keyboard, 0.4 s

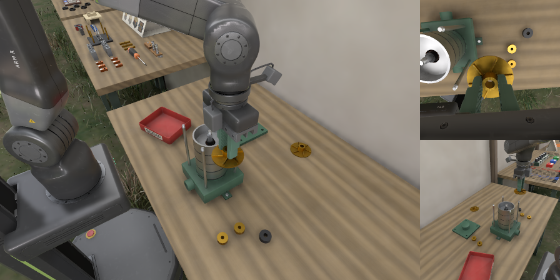R 23 355 341, -1 100 0, 52 1 -85, 21. Camera 604, -3 70 72, 100 4 0

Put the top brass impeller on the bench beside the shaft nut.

> d28 f34 s78 x21
